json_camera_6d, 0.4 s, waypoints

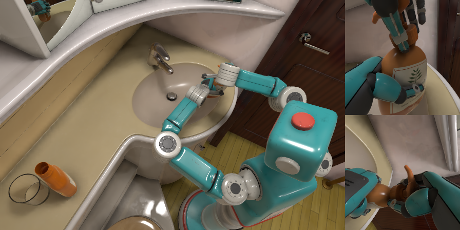R 187 -139 819, 10 37 92, 27 -90 33, 23, tips 12 14 82, 14 47 83, 3 48 83, -8 40 81, -18 41 72. L 174 -109 878, 62 21 76, 1 96 -27, 36, tips 20 -8 81, 13 -54 83, 2 -53 83, -9 -52 80, -18 -50 73. Camera 1630, 10 -49 -87
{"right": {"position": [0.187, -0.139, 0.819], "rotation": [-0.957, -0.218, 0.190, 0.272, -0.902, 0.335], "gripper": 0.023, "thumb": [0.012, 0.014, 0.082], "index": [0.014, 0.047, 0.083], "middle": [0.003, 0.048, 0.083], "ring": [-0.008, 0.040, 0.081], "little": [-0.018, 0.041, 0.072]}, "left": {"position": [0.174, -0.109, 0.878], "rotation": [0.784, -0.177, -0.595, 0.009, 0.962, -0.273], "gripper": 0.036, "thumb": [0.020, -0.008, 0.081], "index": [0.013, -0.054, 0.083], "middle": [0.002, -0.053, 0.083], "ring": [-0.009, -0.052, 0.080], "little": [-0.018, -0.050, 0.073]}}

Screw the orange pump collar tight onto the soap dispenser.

{"right": {"position": [0.187, -0.140, 0.814], "rotation": [-0.958, -0.223, 0.181, 0.274, -0.900, 0.339], "gripper": 0.008, "thumb": [0.011, 0.037, 0.073], "index": [0.014, 0.031, 0.078], "middle": [0.003, 0.036, 0.079], "ring": [-0.008, 0.037, 0.079], "little": [-0.018, 0.040, 0.072]}, "left": {"position": [0.174, -0.109, 0.877], "rotation": [0.784, -0.177, -0.595, 0.009, 0.962, -0.273], "gripper": 0.021, "thumb": [0.019, -0.058, 0.044], "index": [0.013, -0.021, 0.070], "middle": [0.003, -0.035, 0.077], "ring": [-0.008, -0.045, 0.079], "little": [-0.018, -0.050, 0.073]}}
